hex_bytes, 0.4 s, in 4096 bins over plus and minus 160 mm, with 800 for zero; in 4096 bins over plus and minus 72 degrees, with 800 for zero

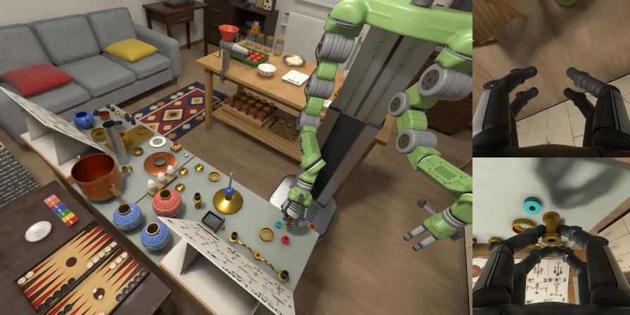R 299 810 432, -23 81 -54, 92 -1 -40, 12, tips 18 -14 146, 18 14 146, -18 7 143, -18 -6 143. L 710 700 325, 0 100 0, 92 0 39, 42, tips 18 29 146, 18 -29 147, -18 -29 147, -18 29 147. Base. Camera 883, 7 72 69, 100 -10 0

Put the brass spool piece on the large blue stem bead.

64D4784E48A97FF8D7FFF800800800800800800800800800800800800800800800800800800AAD800800800800800800800800800800800800800800800
